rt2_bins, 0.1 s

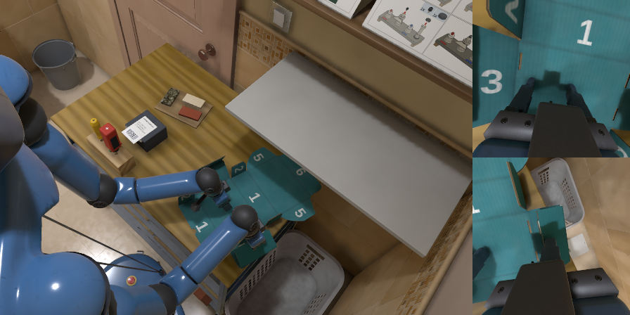R 531 -119 59, 21 -9 -97, 5 -99 10, 0. L 520 82 18, 28 1 -96, 4 -100 0, 66. Base. Camera 212 -401 1241, 31 43 -85, 87 -49 7

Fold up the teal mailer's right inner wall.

0 129 115 130 143 128 128 254 128 128 128 128 128 128 77 128 128 128
